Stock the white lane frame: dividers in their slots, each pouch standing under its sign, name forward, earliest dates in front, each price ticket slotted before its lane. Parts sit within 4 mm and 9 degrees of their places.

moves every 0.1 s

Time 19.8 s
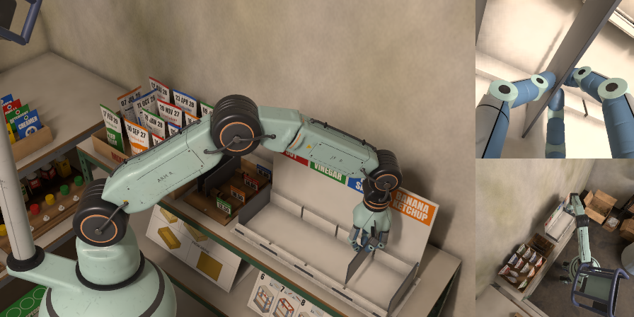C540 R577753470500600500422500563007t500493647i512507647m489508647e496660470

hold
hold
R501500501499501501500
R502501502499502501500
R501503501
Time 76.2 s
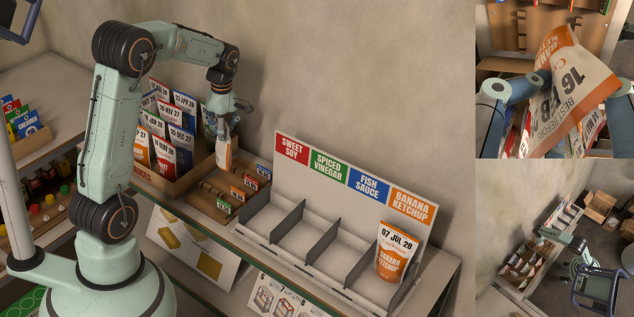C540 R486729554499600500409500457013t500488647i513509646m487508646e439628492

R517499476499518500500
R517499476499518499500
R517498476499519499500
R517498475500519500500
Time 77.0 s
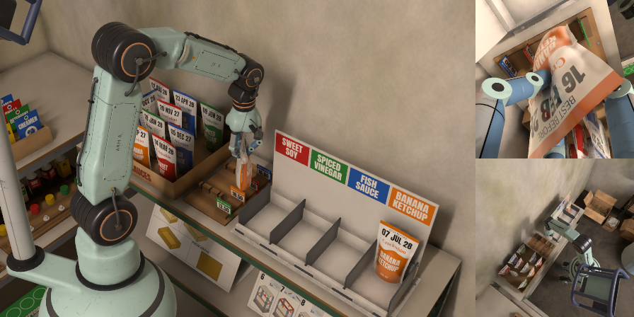C540 R501728532499600500401499513012t500488647i512509646m487508646e441626485

R517498475500518499500
R517498475499518499500
R517499476499519500500
R517499476500519500500
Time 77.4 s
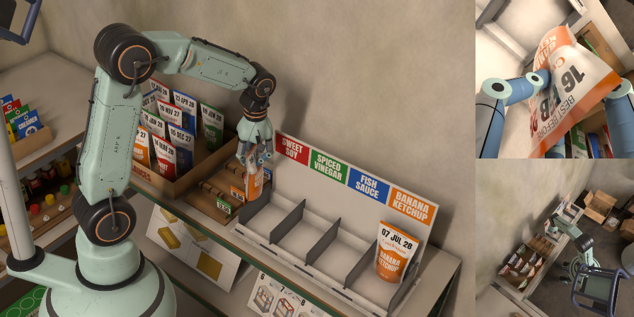C540 R508728521499600500409499541012t500488647i512509646m487508646e442626483

R517499475500519500500
R517499475499519500500
R517499476499518500500
R517499475499518500500
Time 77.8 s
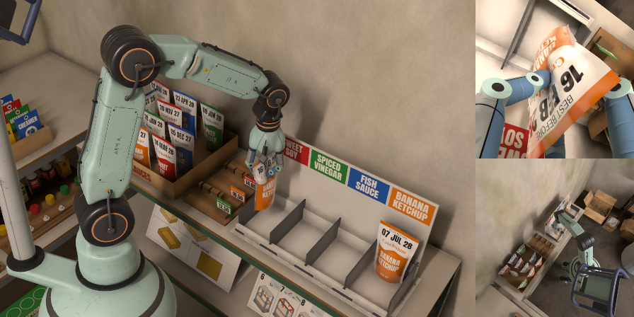C540 R516728510499600500424499565012t500488647i512509646m488508646e445626481

R517499475500519499500
R518498476500519499500
R518498476499518500500
R518499476499518500500
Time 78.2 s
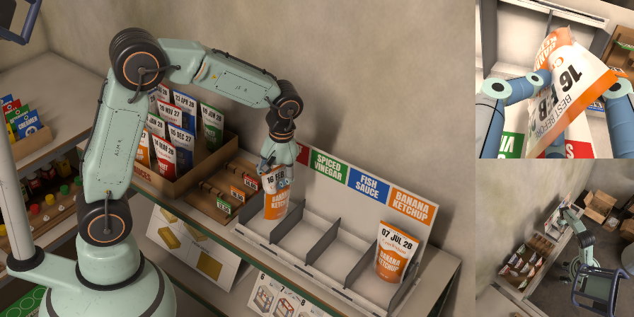C540 R523727499499600500445499583012t500488647i512509646m488508646e449627479

R519499476500519500500
R519499477500519499500
R519499477499519500500
R520499478499518500500
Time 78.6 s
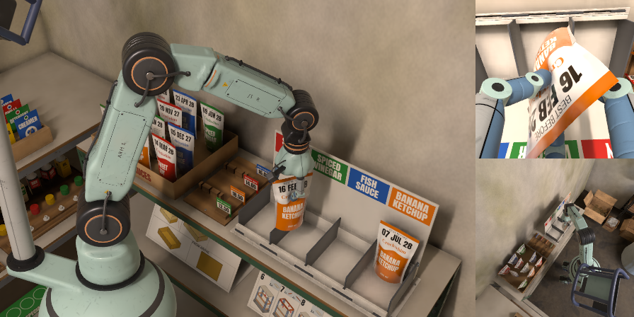C540 R532727489499600501471499596012t500488647i512509646m488508646e454628477

R521499478500518500500
R522499479500519499500
R523499480499519499500
R524499482499519500500
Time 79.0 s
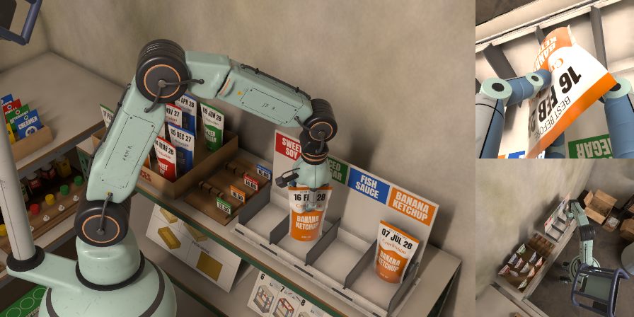C540 R541727480500600500499500600011t500488647i512509646m488508646e461631475

R525499484500518500500
R526499485500518500500m505496497
R527499487500518500500
R529499487500519499500
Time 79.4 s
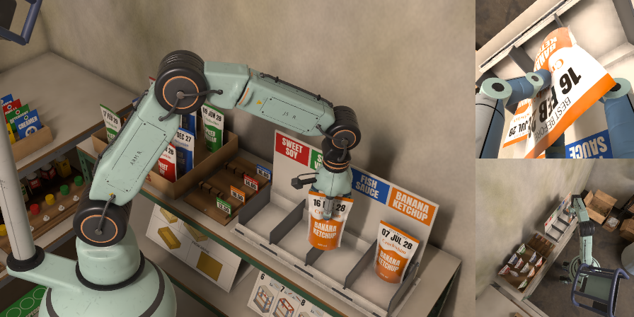C540 R553726473499600501527499596011t500488647i512509646m488508646e471636472

R532499486500519499500
R537499484500518500500
R542499482499518500500
R547501480499515499500
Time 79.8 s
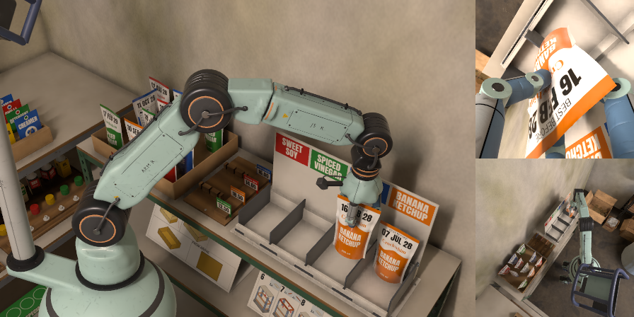C540 R569726466499600500553500585011t500488647i512509646m488508646e484646469

R547505480500511499500
R539515484500507499500
R529525488500503499500
R517533493
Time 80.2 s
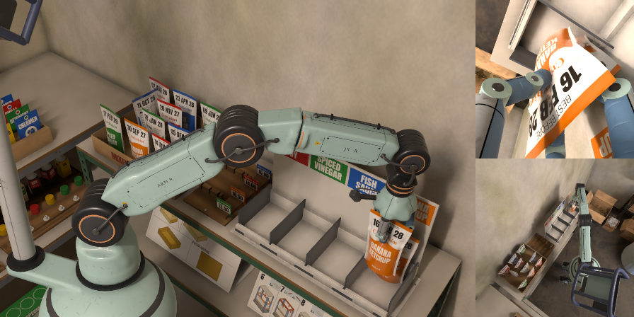C540 R585733458499600500563500578011t500488647i512509646m488508646e499664463

R507538498
R501532500
R499521500
R499509500
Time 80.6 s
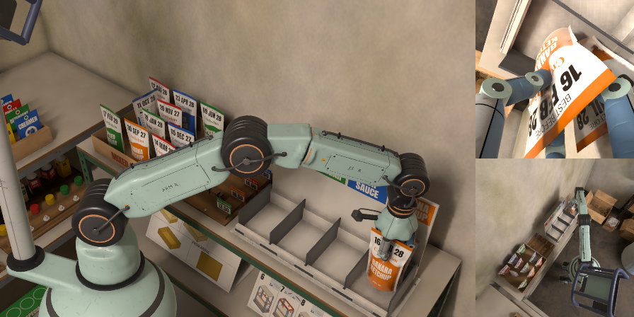C540 R587746458500600500562500578011t500488647i512509646m489508646e502668463

hold
hold
hold
R500499500
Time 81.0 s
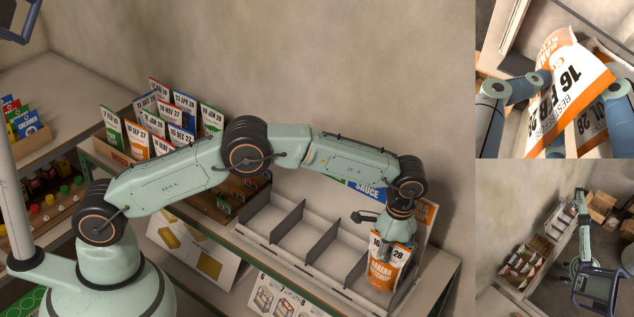C540 R587747458500600500562499578011t500488647i512509646m489508646e502668463

hold
hold
hold
hold
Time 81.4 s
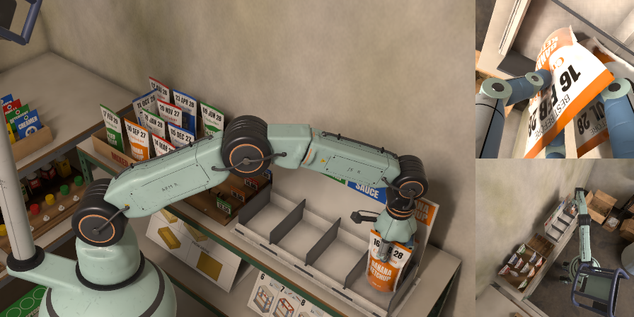C540 R587747458500600500562499578011t500488647i512509646m489508646e502668463

hold
hold
R500501501
R501502503
R501504503
